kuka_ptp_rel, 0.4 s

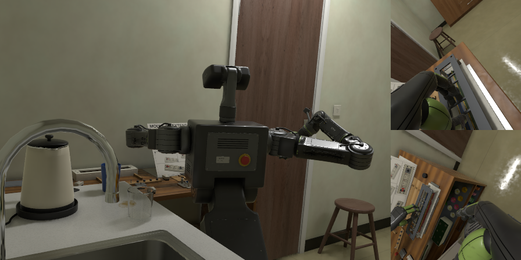R joints 97 126 -73 130 -46 79 -94, 237 -333 242, 14 95 -29, 50 -32 -81, 96, tips 15 -12 123, 21 106 124, 4 106 125, -13 107 122, -28 104 102. L joints 81 22 -86 100 78 -55 9, 439 -69 57, -2 -1 -100, -34 94 0, 22, tips 15 -29 124, 24 -66 125, 6 -66 125, -10 -40 58, -21 -40 53. Torso joints 351. Base. Camera -1381 457 534, 96 -23 -14, -22 -97 6

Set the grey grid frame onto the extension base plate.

R: PTP_REL {A1 0.02, A2 0.07, A3 0.03, A4 0.05, A5 0.03, A6 0.02, A7 0.00}
L: PTP_REL {A1 -0.32, A2 0.10, A3 -0.59, A4 1.26, A5 -2.46, A6 0.44, A7 1.48}
L: GRIP(7.1)
L: SET_little({little_x -0.3, little_y -0.9, little_z -1.0})
